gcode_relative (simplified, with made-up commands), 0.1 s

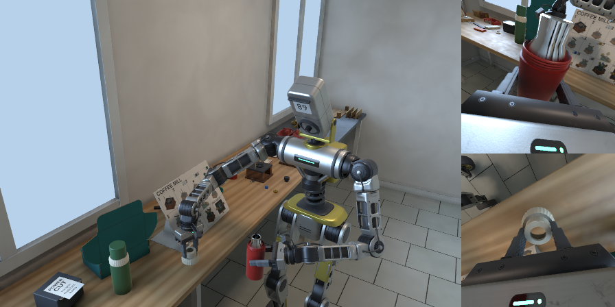R 555 -266 77, 0 0 -100, 100 -10 0, 48. L 463 -5 131, 46 -87 -21, -88 -47 0, 69. Base. Camera 1380 613 1010, -72 -58 -38, -63 77 1

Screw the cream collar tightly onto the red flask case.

T1 G91 G1 X-4.6 Y13.8 Z18.0 A0.0 B-0.1 C3.3 S42.3
T2 G91 G1 X0.0 Y0.0 Z0.0 A0.0 B0.0 C0.0 S57.9
